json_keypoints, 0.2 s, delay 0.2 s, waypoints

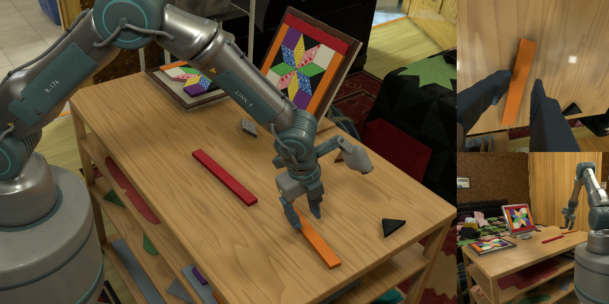R 460 -489 54, 27 -11 -96, 88 -38 29, 37. Base. Camera -279 -870 840, 60 52 -61, 66 -75 2
{"arm": {"points": [427.1, -476.4, 168.5, 434.9, -478.5, 45.4, 485.0, -500.1, 62.1]}, "base": [0.0, 0.0, 0.000]}

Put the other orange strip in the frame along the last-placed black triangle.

{"arm": {"points": [427.6, -469.4, 153.5, 435.3, -471.4, 30.4, 485.4, -493.1, 47.1]}, "base": [-0.2, -0.6, 0.000]}
